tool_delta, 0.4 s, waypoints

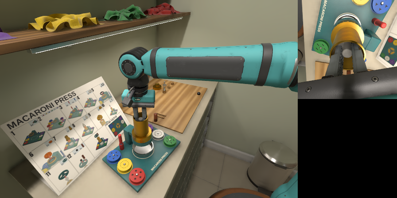R -46 372 454, 0 100 0, -99 0 10, 17. Camera 559, -2 52 85, 100 4 0

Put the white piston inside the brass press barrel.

R499500500500500499515
